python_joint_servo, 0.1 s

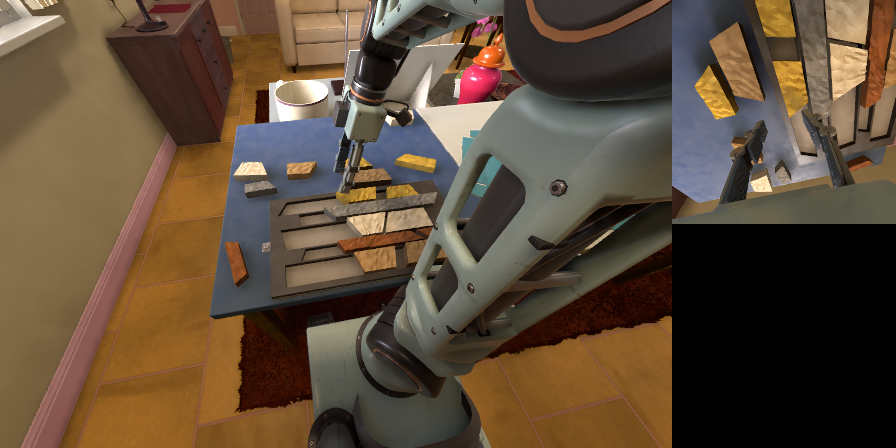R joints -40 0 -44 113 13 68 -99, 399 32 882, 0 21 -98, -100 1 0, 63. Torso joints 126. Base. Camera -9 122 1252, 58 -10 -81, -18 -98 0
arm.servo_j([-0.691, 0.001, -0.767, 1.972, 0.231, 1.193, -1.721])
arm.gripper.move(0.063)
torso.move(0.126)
base.move(0.000, 0.000, 0.000)

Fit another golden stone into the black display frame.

arm.servo_j([-0.642, 0.209, -0.770, 1.773, 0.259, 1.239, -1.754])
